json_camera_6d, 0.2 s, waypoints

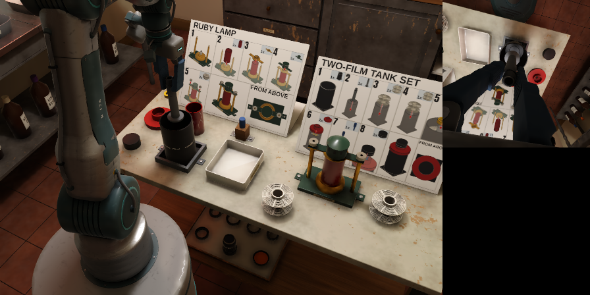R -148 -174 1138, 4 72 70, -85 -35 40, 24. Base. Camera 945, -5 -71 -70
{"arm": {"position": [-0.148, -0.174, 1.138], "rotation": [-0.530, 0.607, -0.592, -0.847, -0.346, 0.404], "gripper": 0.024}, "base": [0.000, 0.000, 0.000]}

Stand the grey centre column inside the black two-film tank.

{"arm": {"position": [-0.148, -0.166, 1.148], "rotation": [-0.534, 0.603, -0.592, -0.845, -0.352, 0.403], "gripper": 0.001}, "base": [0.000, 0.000, 0.000]}
